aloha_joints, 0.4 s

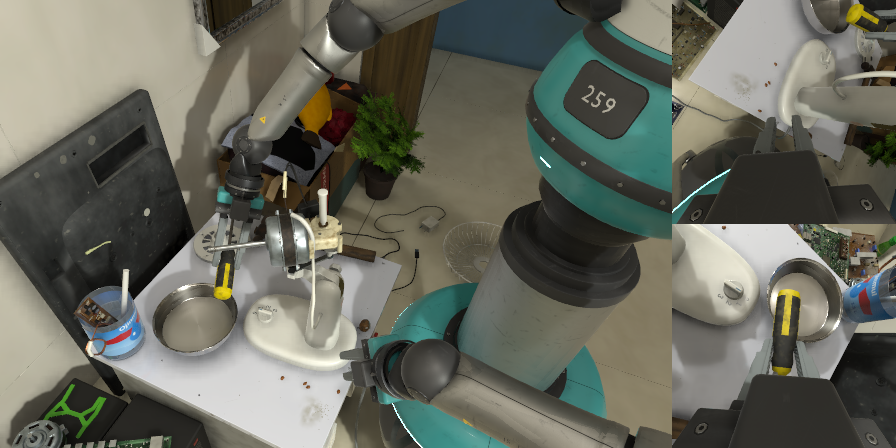R joints 26 55 -73 56 -48 26 59, 360 -364 88, 37 32 -87, 92 -28 28, 28. L joints 12 23 -68 91 33 -41 50, 238 -75 106, 12 -56 -82, -13 -83 54, 20. Torso joints 13. Camera 431 223 752, -32 -64 -70, -92 40 6
[0.207, 0.410, -1.188, 1.584, 0.583, -0.719, 0.875, 0.25, 0.445, 0.967, -1.270, 0.969, -0.844, 0.448, 1.025, 0.35, 0.013]

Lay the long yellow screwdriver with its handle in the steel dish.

[0.206, 0.410, -1.187, 1.585, 0.582, -0.719, 0.875, 0.25, 0.645, 0.834, -1.636, 0.947, -0.941, 0.110, 1.560, 0.00, 0.013]
